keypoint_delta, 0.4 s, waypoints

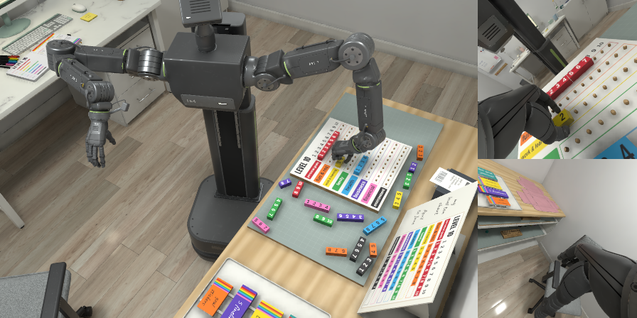R -504 1016 957, 0 100 0, -21 0 -98, 81, tips 13 -10 103, 18 89 104, 3 90 105, -11 90 102, -24 88 86. L 284 1231 1070, 0 100 0, 83 0 -55, 15, tips 13 -20 104, 13 -59 105, 5 -36 62, -8 -33 54, -18 -33 49. Base. Camera 2099, -6 75 66, 100 8 0

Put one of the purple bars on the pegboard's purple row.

R500500500500500500500500500t500500500 L497478500498500498499500498t500500500i500501500m500500500r500499501l500500501 B500500500
